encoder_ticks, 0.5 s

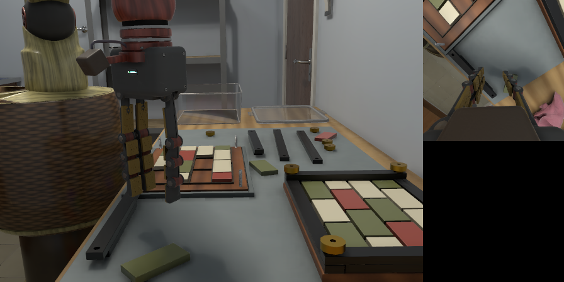R joints 75 31 26 78 0 45 -111, 202 -630 88, 0 0 -100, 58 -81 0, 48. Torso joints 255. Camera 140 -1132 268, 26 93 -24, 96 -28 -3
2900,2398,2339,2936,2051,2566,788,48,255

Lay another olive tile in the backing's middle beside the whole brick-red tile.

2932,2534,2288,2786,2047,2625,883,48,255
